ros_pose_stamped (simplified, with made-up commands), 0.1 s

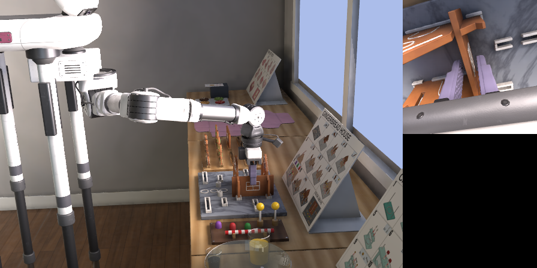R 756 -170 875, 0 0 -100, 1 -100 0, 22. Base. Camera 589 -1731 1529, 0 95 -30, 100 -1 -4
pose: {position: {x: 0.7564, y: -0.1705, z: 0.8748}, orientation: {x: 1.000, y: 0.005, z: 0.000, w: 0.002}}
gripper: {position: 0.0219}
base: {forward: 0.0000, left: 0.0000, turn_left: 0.000}

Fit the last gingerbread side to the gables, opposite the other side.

pose: {position: {x: 0.7564, y: -0.1705, z: 0.8848}, orientation: {x: 1.000, y: 0.005, z: 0.000, w: 0.003}}
base: {forward: 0.0000, left: 0.0001, turn_left: 0.000}
